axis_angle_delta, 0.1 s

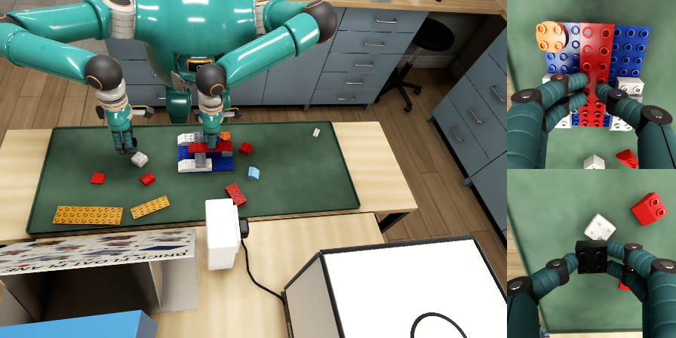R 481 -205 82, 0 1 -100, 100 0 0, 25, tips 0 -21 144, 12 21 146, -12 21 146. L 479 15 61, -1 0 -100, 100 -1 -1, 7, tips 0 12 145, 12 -12 146, -12 -12 146. Base. Camera 1027 -29 778, -52 18 -83, 15 98 12

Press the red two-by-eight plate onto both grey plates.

right position: 0.1 0.0 -0.1; rotation: 0.20 0.98 0.03 0.1; gripper: 1.0; thumb: 0.0 3.1 -1.5; index: 0.0 -2.5 -1.1; middle: 0.0 -2.6 -1.2
left position: 0.0 0.0 -1.9; rotation: 0.25 0.97 -0.03 0.4; gripper: 0.0; thumb: 0.0 -2.6 -1.5; index: 0.0 2.1 -1.0; middle: 0.0 2.0 -1.0
base: 0.0 0.0 0.0
